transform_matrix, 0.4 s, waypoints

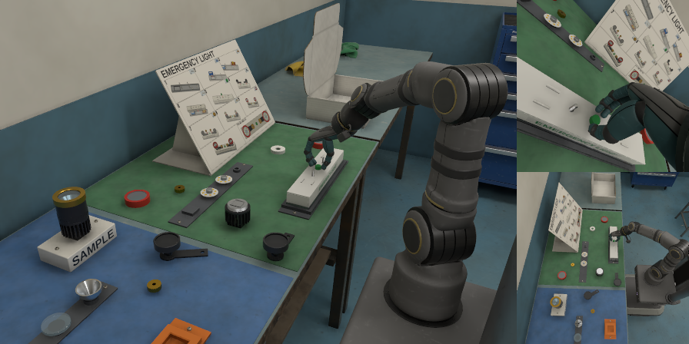R 367 -232 839, 0 0 -100, 97 -25 0, 20, tips 13 25 104, 19 57 104, 5 58 105. Base. Camera 59 757 1357, 38 -80 -47, -90 -44 1
matrix: 0.252 0.968 0.001 0.367 0.968 -0.252 0.003 -0.232 0.003 0.001 -1.000 0.839; gripper: 0.020; thumb: 0.013 0.025 0.104; index: 0.019 0.057 0.104; middle: 0.005 0.058 0.105
base: 0.000 0.000 0.000

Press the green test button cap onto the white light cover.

matrix: 0.253 0.968 0.001 0.366 0.968 -0.253 0.003 -0.233 0.003 0.000 -1.000 0.854; gripper: 0.028; thumb: 0.012 0.019 0.105; index: 0.020 0.059 0.105; middle: 0.005 0.060 0.105
